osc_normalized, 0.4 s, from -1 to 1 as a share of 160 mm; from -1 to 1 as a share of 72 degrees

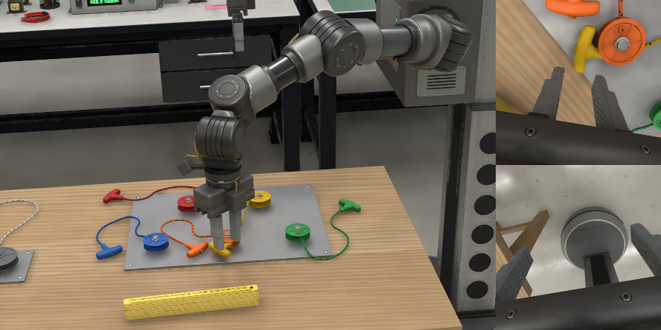R 517 15 240, 0 0 -100, 0 -100 0, 110. L 581 657 50, 0 0 -100, -77 -64 0, 32. Camera 594 2001 853, -4 -90 -44, -100 6 -4

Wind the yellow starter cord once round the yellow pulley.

[0.000, 0.001, 0.000, 0.000, 0.000, 0.000, -1.00, -0.001, -0.004, -0.143, 0.002, -0.003, 0.005, 0.42]
